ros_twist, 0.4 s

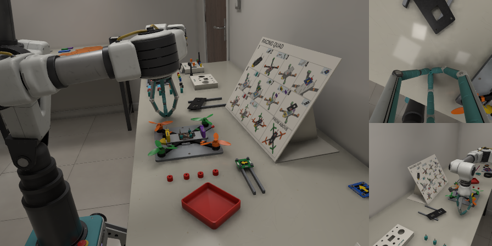R 472 126 16, 1 0 -100, 1 -100 0, 5, tips 0 -8 199, 8 4 199, -7 5 200. Base. Camera 468 -859 428, 7 90 -42, 99 -11 -8

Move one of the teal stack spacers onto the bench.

twist: {linear: {x: 0.000, y: -0.001, z: -0.002}, angular: {x: 0.00, y: 0.00, z: 0.00}}
gripper: {position: 0.000}
thumb: {thumb_x: 0.000, thumb_y: 0.000, thumb_z: 0.000}
index: {index_x: 0.000, index_y: 0.000, index_z: 0.000}
middle: {middle_x: 0.000, middle_y: 0.000, middle_z: 0.000}
cmd_vel: {linear: {x: 0.000, y: 0.000}, angular: {z: 0.000}}
